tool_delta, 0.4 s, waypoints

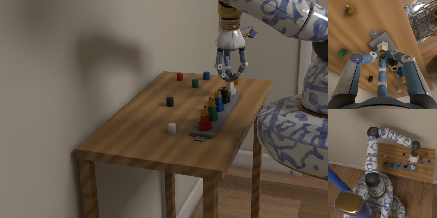R 185 553 1587, 0 100 1, 9 1 -100, 11, tips 0 -13 146, 12 7 146, -12 6 146. Base. Camera 625, -1 38 92, 100 3 0

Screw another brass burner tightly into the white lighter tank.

R500500500500499423507t500495500i505502500m496503500 B500500500
